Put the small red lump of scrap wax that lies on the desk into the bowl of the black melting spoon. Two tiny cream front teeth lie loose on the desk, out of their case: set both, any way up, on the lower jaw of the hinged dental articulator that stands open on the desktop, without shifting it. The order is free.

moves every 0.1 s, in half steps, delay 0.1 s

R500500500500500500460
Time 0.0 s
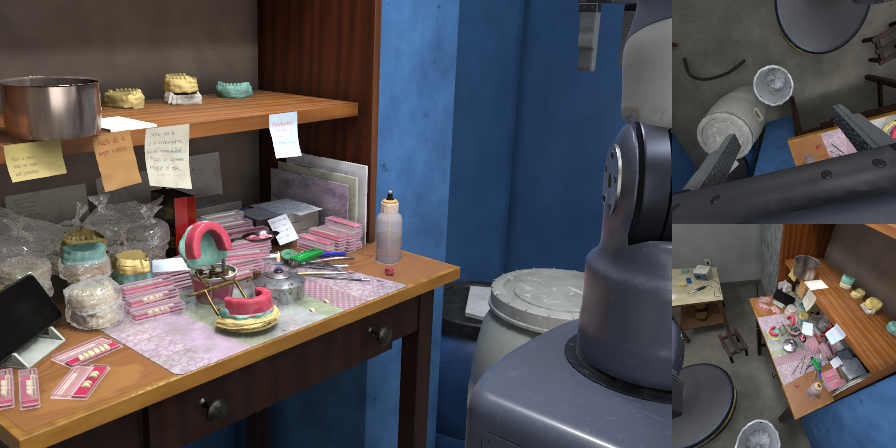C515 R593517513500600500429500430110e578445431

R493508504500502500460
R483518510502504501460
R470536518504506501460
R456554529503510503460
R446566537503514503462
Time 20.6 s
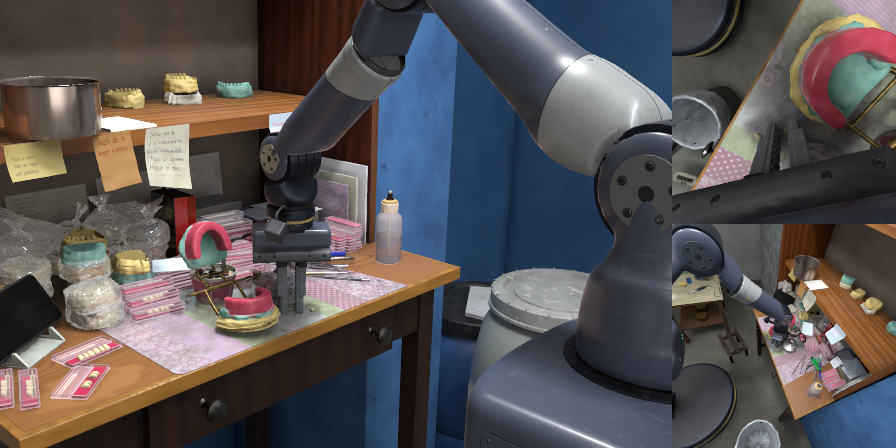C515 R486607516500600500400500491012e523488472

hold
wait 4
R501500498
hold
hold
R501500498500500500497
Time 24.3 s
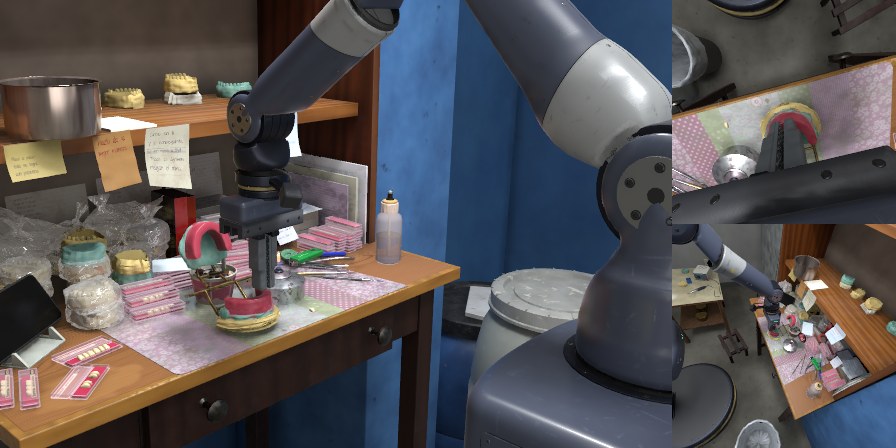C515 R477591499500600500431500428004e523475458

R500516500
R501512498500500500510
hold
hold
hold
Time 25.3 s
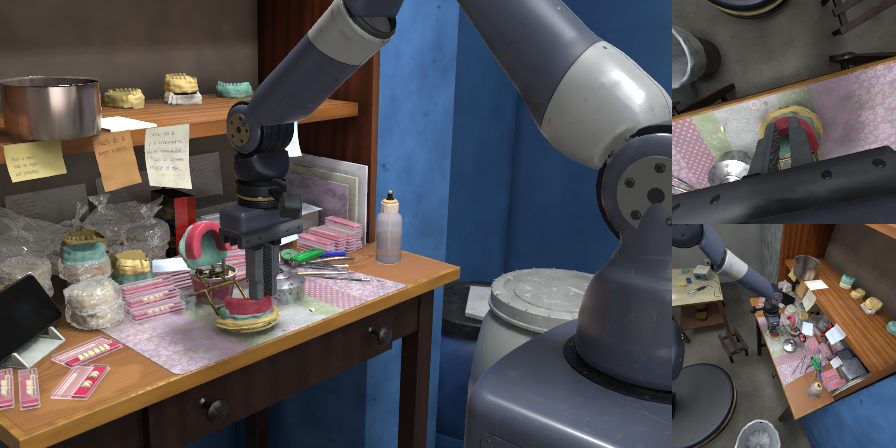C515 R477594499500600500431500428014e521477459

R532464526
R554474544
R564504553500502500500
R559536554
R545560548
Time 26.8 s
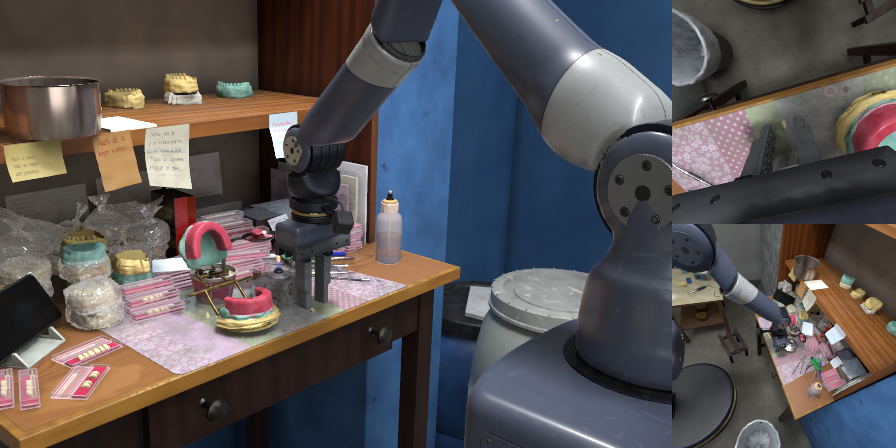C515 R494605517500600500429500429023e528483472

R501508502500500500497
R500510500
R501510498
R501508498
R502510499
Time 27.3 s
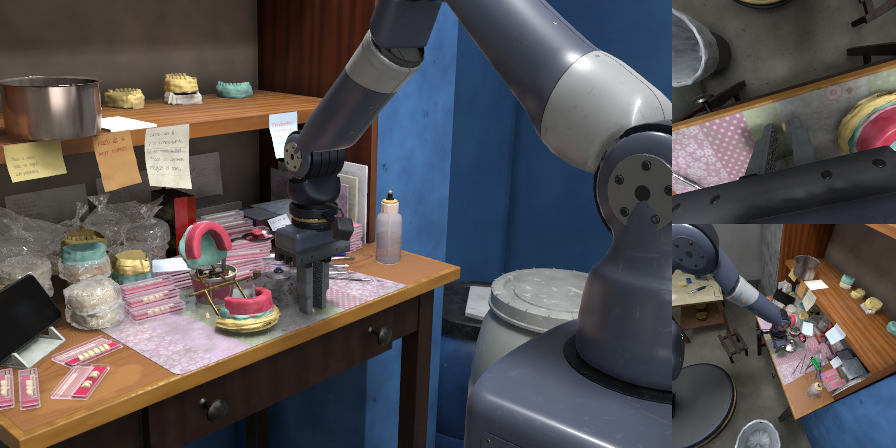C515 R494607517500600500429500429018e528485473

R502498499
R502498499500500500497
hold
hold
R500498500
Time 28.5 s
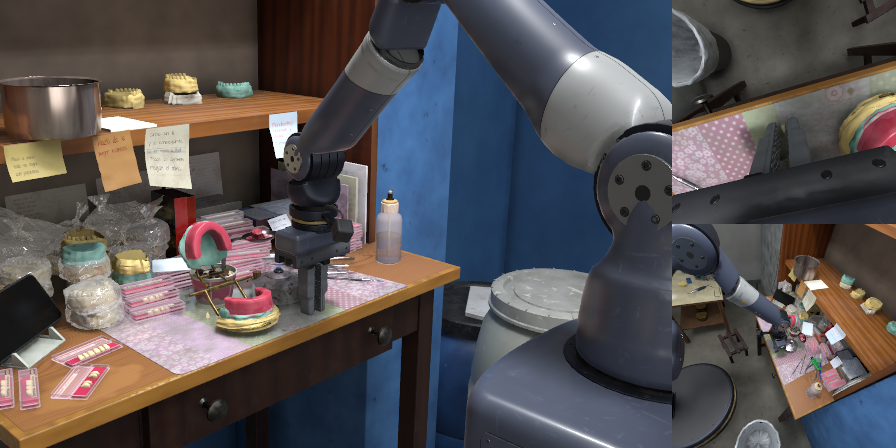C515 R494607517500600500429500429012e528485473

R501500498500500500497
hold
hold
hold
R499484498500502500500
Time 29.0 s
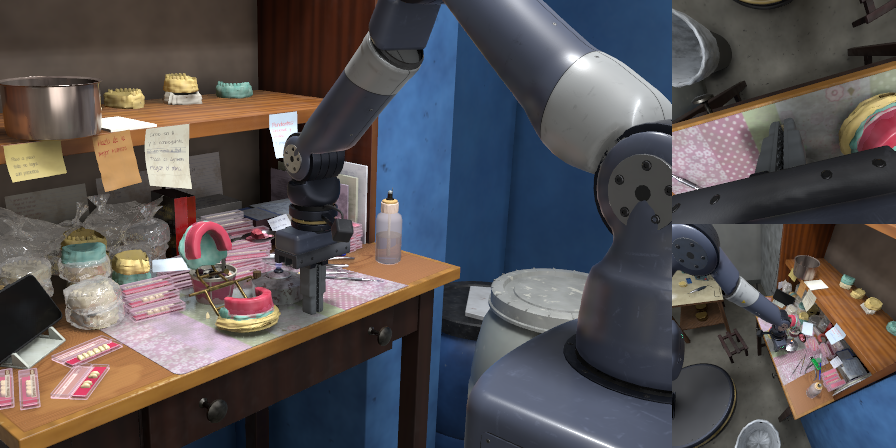C515 R494607517500600500429500429004e527485473

R491462493500504500507
R477440485500508500500
R463428477500512500500
R446436470500514500500
R437454466500514500500
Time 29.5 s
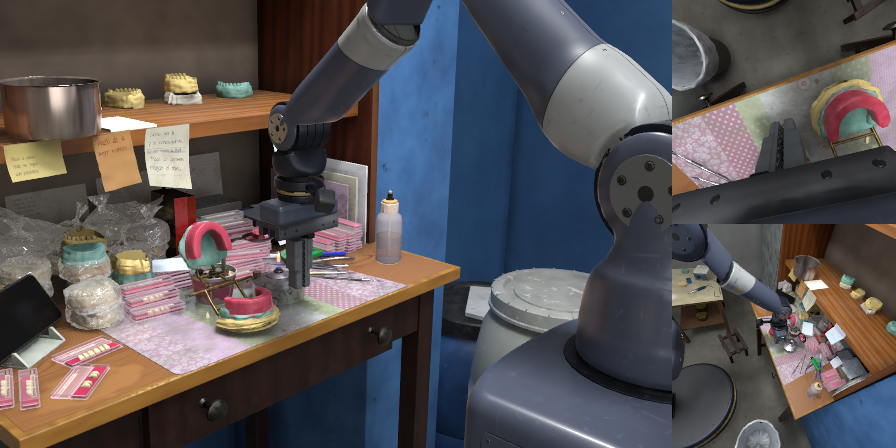C515 R487595514500600500424500435004e528479468

R446482472500510500500
R465502484499506502500
R483506493
hold
hold
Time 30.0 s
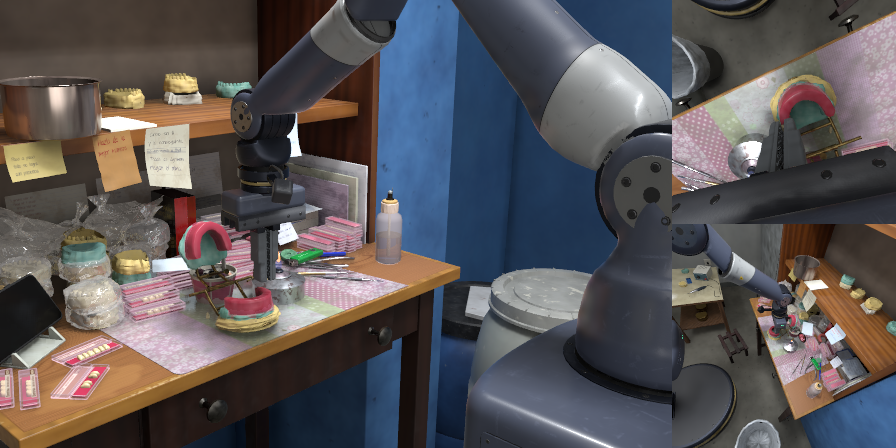C515 R477592509500600500420500440004e523479463

hold
R502508501
R501514498
R501516498
R502512499500500500510
hold
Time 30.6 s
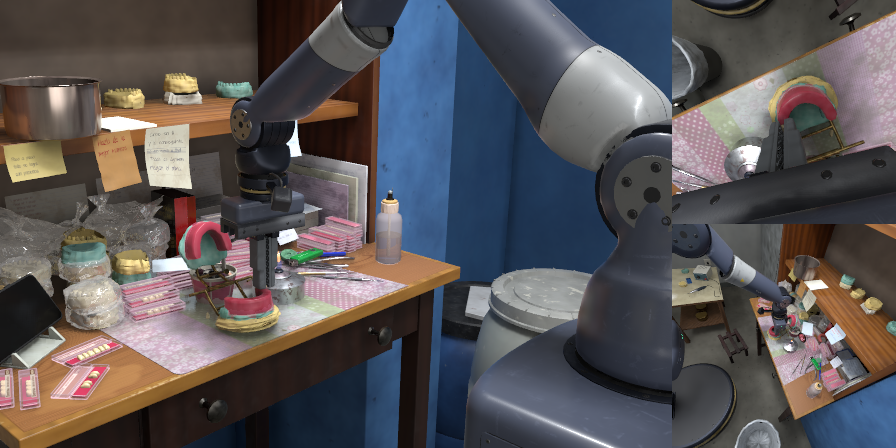C515 R476595509500600500420500440004e522480464

R502500501
hold
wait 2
R502484499
R501468498499496498526
R502462494498486493500
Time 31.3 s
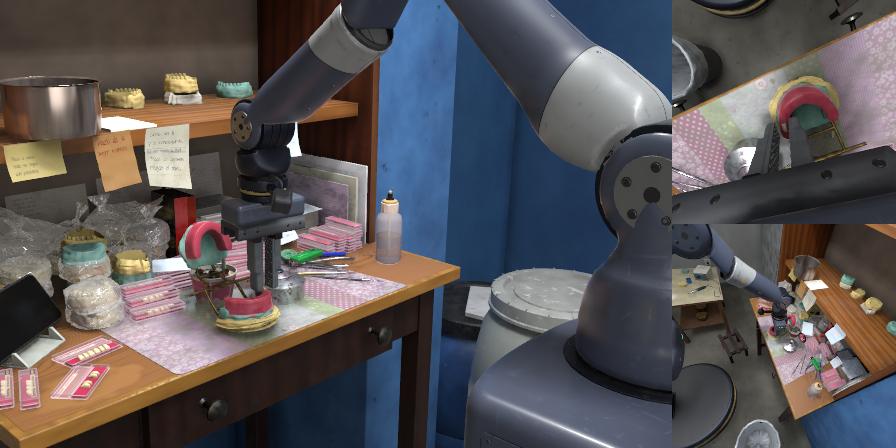C515 R477594509500600500420500440014e522480464

R502466492495474488540
R501472490494468486540
R497478487494468486540
R491484481494468486540
R488488478494468486540
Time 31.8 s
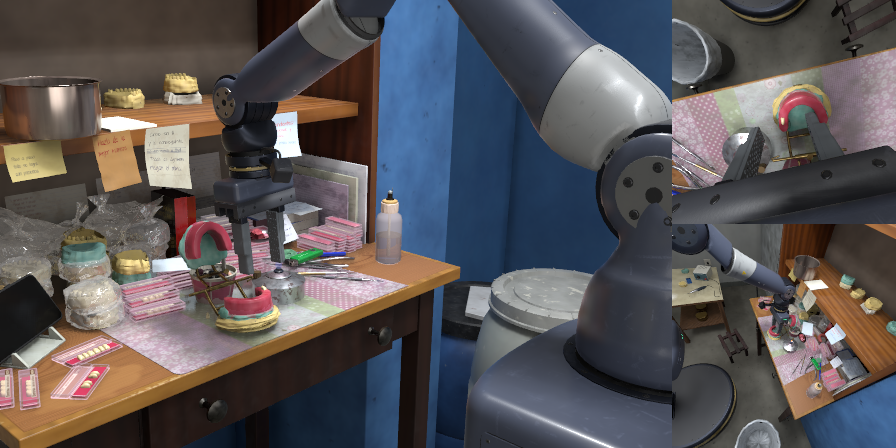C515 R476586507510599497436504423055e521479462

R481490472494466486540
R480494469496468486537
R478496469496466486500
R479496471494466486500
R479498471494468484500
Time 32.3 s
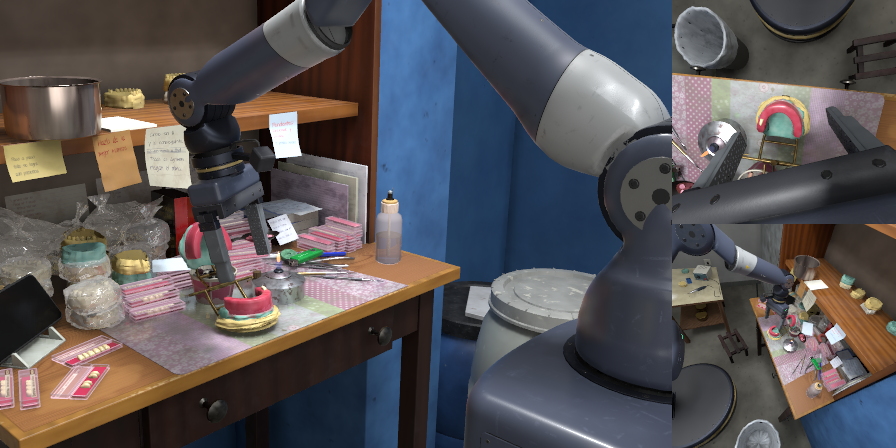C515 R471584500525597497463506407100e514484458

R478500473494468484500
R478502475494466486500
R479504478494466486500
R479506478494468486500
R481508480494468486500
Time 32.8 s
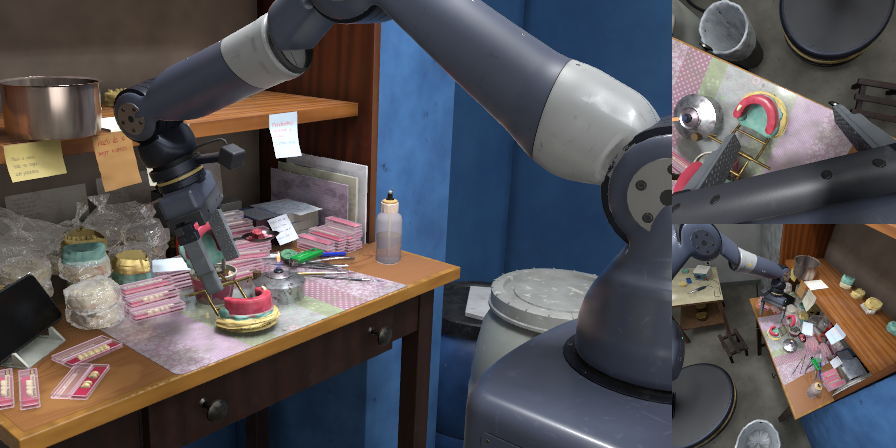C515 R464584493539592501495503400110e505491454

R482510482496468486500
R483512485496468486500
R483514485494466486500
R483516487494466486500
R486518492494468486500
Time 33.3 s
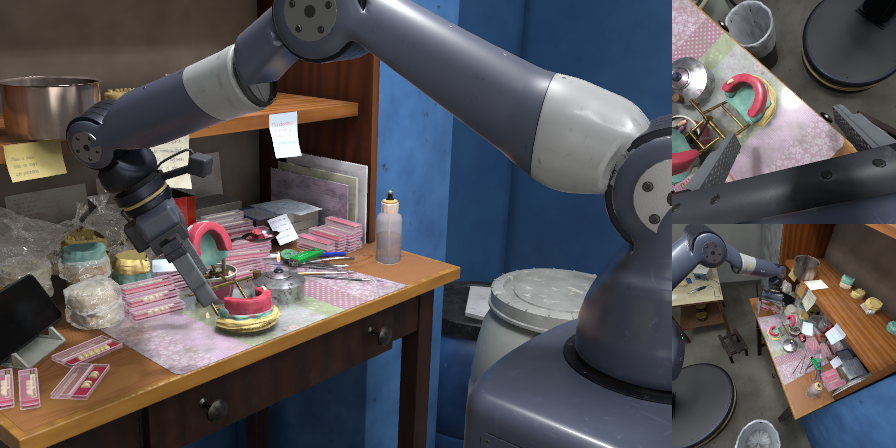C515 R458588488549587510525496403110e498500449

R488522497494468486500
R493524502497470482500
R498528508498472479500
R503530518498478477500
R507530525501480475500
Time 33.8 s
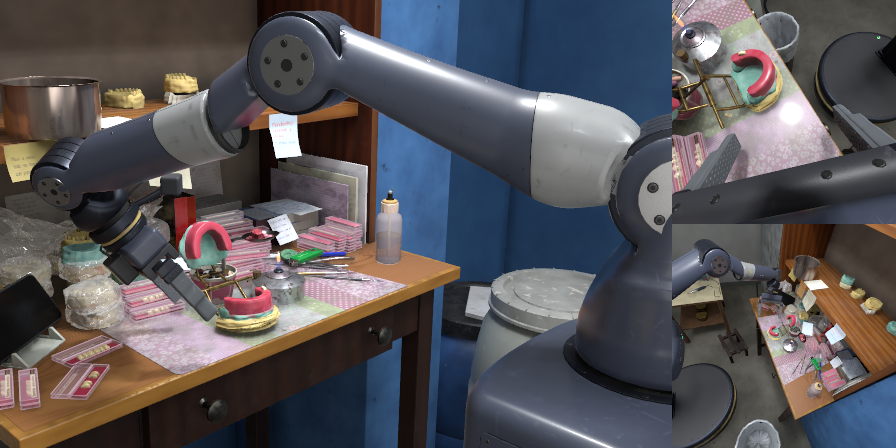C515 R455594488558578521550485415110e492514446

R509522521501486482500
R509514513499490487500
R506506508
hold
hold
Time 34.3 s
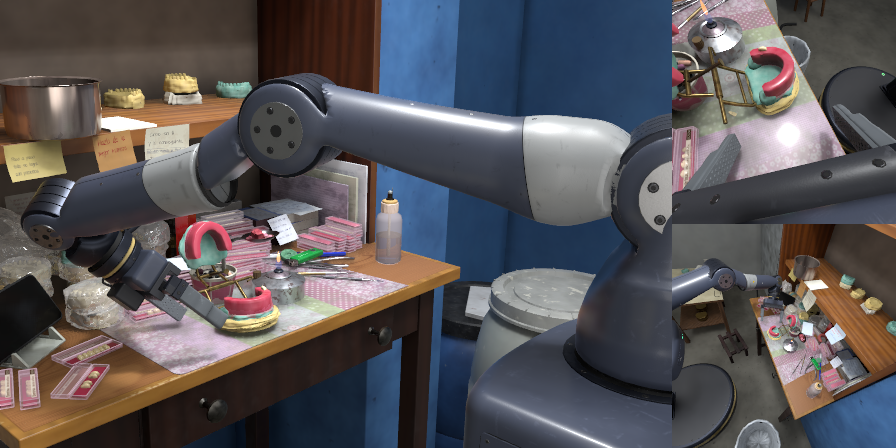C515 R457600492567569528557476421110e490528447

hold
R507496506503500497500
R513494512504498493500
R517496515504498493500
R518496518504498495500
R520496518
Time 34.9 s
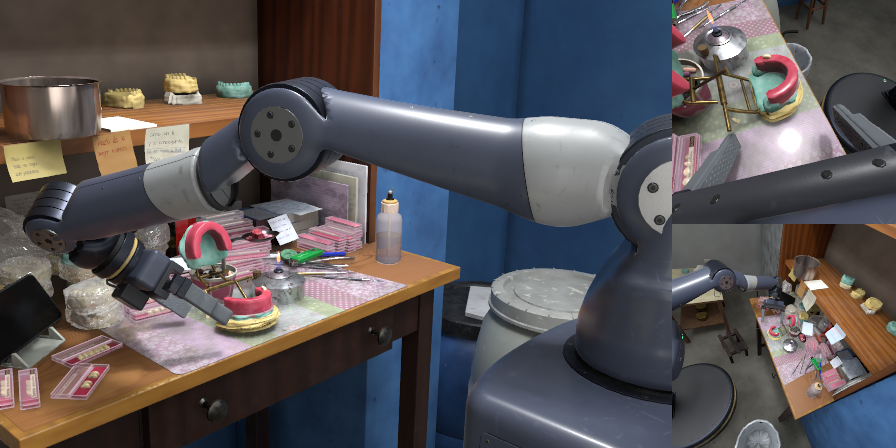C515 R458599495569566530557476421110e490529447

R522496519
R522498519500500500500
R522498519
R520498518
R517498515
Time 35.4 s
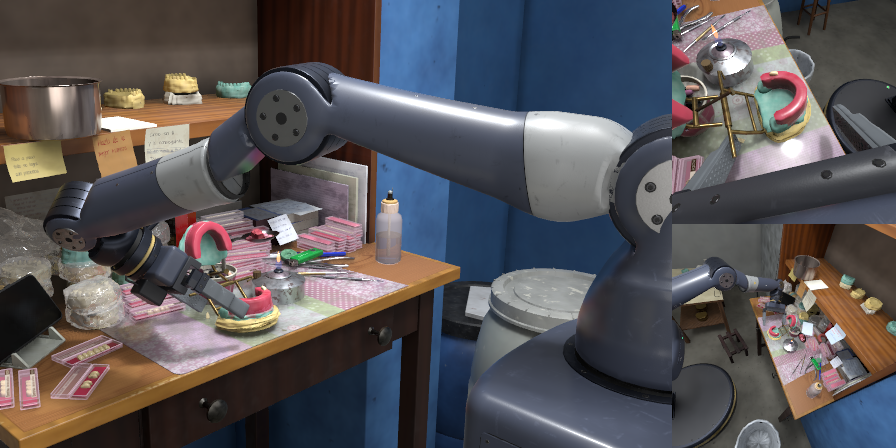C515 R464599500570564531557476422110e492524450

R510500509
R505498504
hold
hold
hold
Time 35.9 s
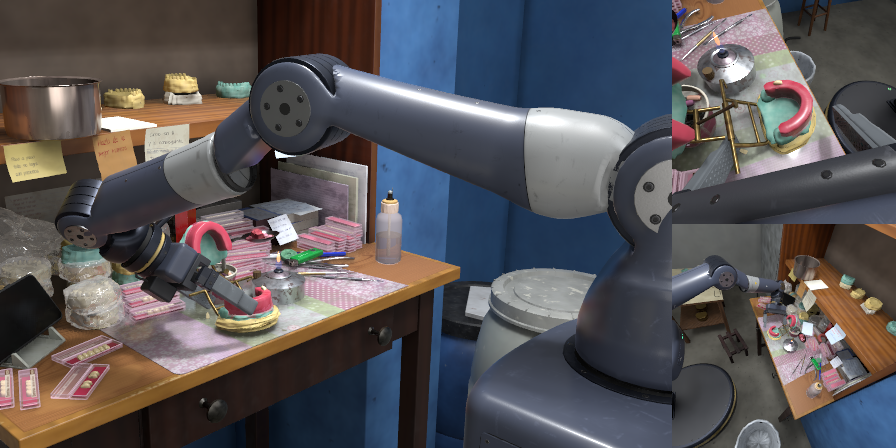C515 R466599502570565531557476421110e493523451

R504502501
R506504502
R508504502
R508502502
R506504502
R504504501
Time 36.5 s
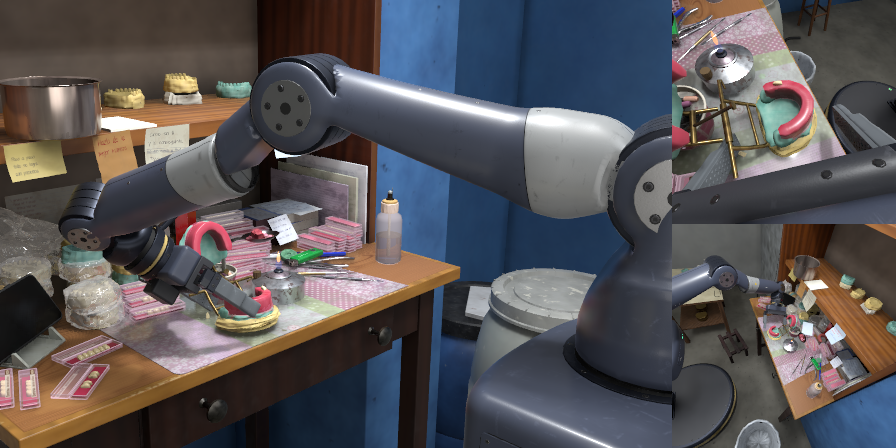C515 R467600502570564531557476421110e493523452

R504506499
R504504499
R502504499
R502504501
hold
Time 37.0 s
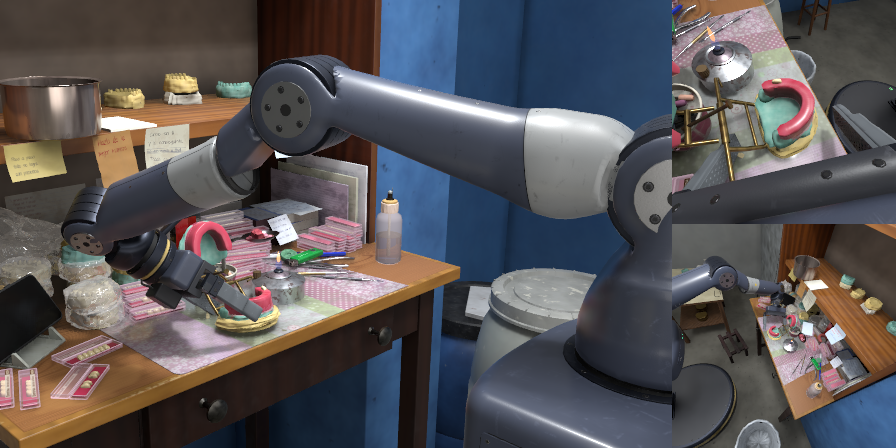C515 R467602502570564531557476421110e493523452

R502498501
hold
hold
hold
hold
hold
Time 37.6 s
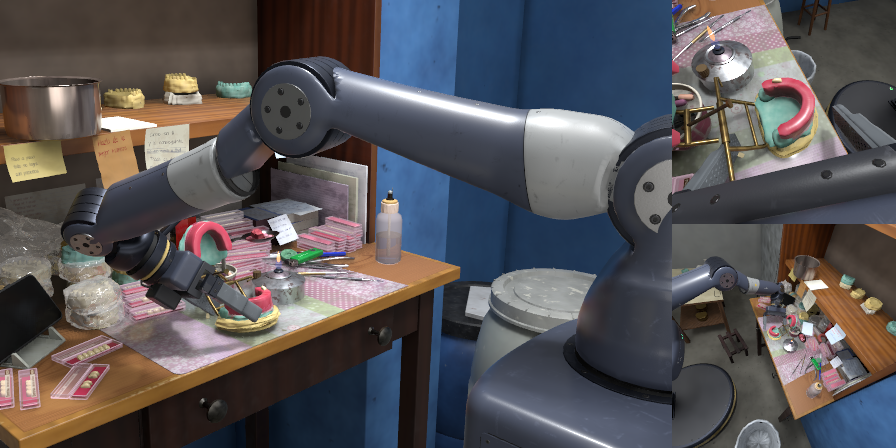C515 R467602502570564531557476421110e493523452

R501498496
R498496491
R495498488
R493498490498500501500
R493500490
R493500490499500504500
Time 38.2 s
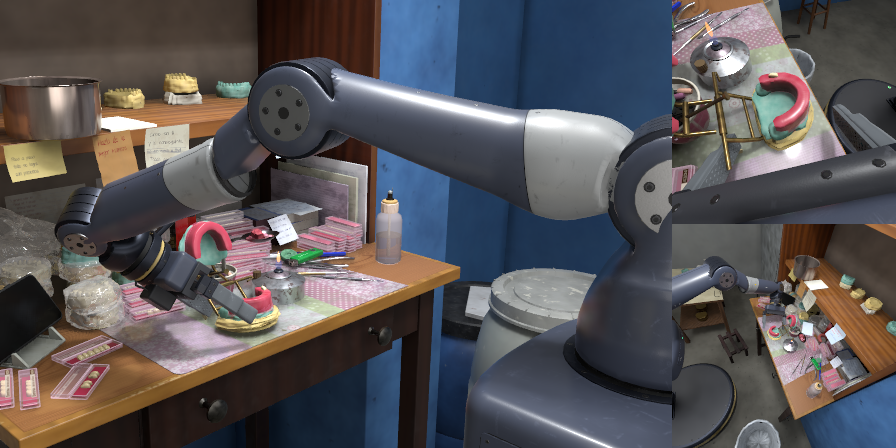C515 R465601500570565530557476422110e492524451

R493500490
R493498490499500502500
R493498490498502501500
R493500490497502503500
R493500490
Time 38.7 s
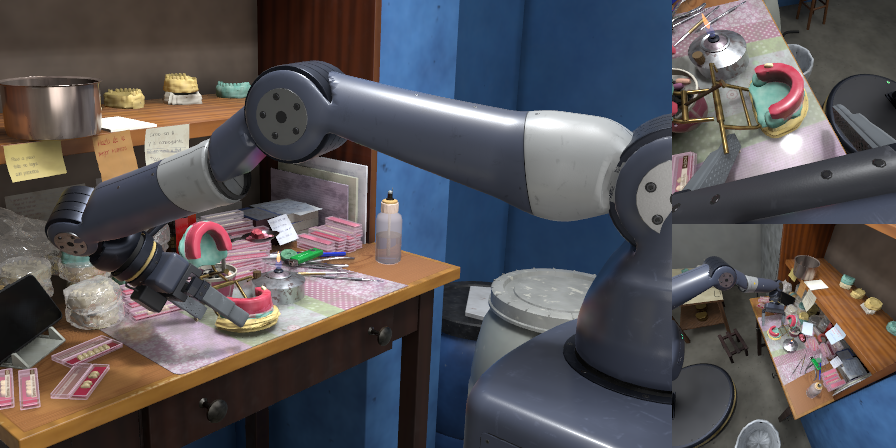C515 R463601497569567529557476421110e491524449

R491500487
R491500487498500501500
R493500490497500503500
hold
hold
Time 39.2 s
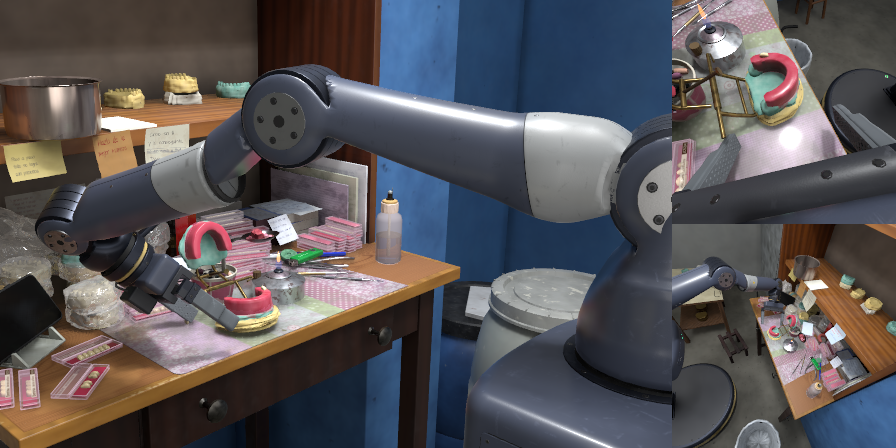C515 R460601495567568528557477421110e491525448

hold
R501500496499496504500
R500502494498492508500
R498502491495488511500
R498504491494486513500
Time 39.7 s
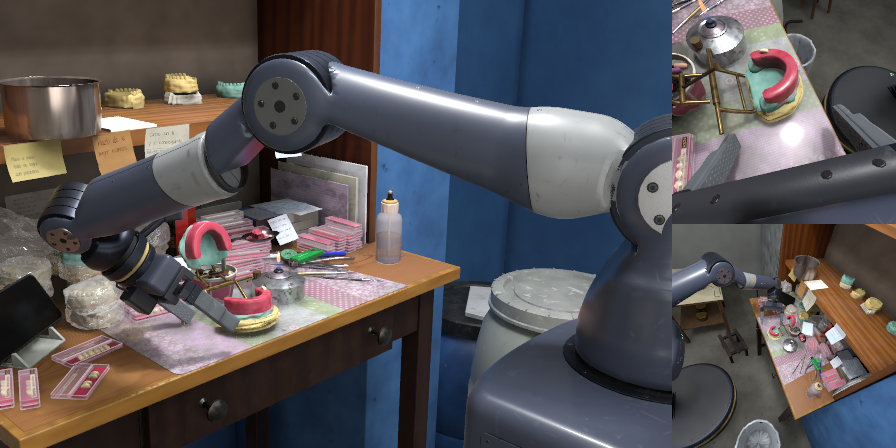C515 R460602494563571531561479424110e491522447

R498502491496486513500
R497502489496486513500
R497500489494486513500
R497500487492488512500
R497502487492488512500
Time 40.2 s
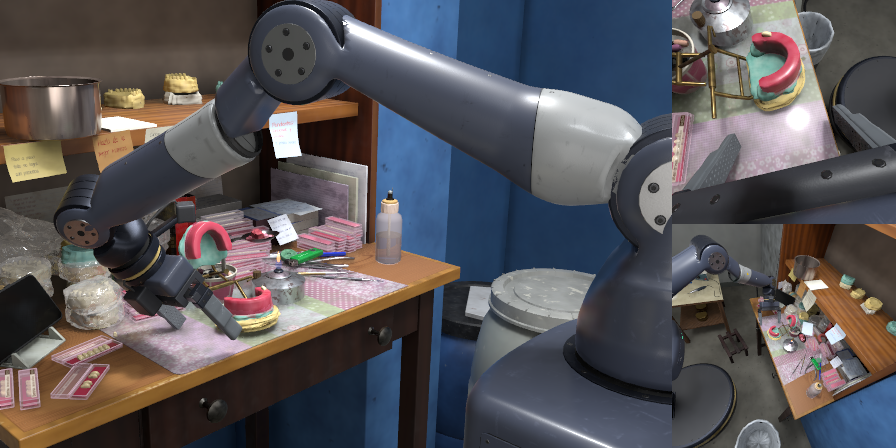C515 R458603491550579535573484433110e493509445

R499502487494488513500
R501500490495488511500
R500500492495492509500
R501500496496496505500
hold
